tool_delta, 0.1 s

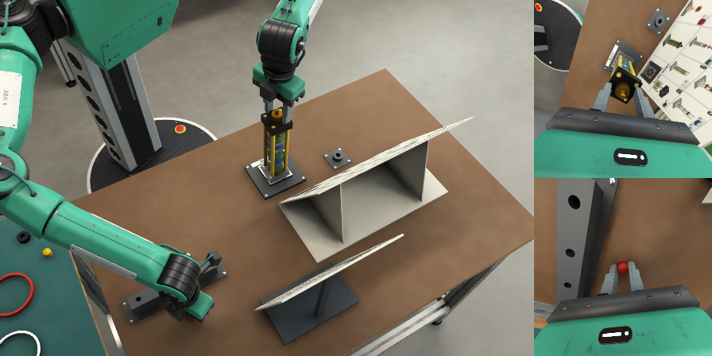R -168 1062 347, 0 100 1, 86 0 -51, 20. L 27 824 738, 0 100 0, 75 0 -66, 42. Camera 1080, 0 83 56, 100 0 0

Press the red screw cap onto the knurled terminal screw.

R500500495500500500480 L500500495
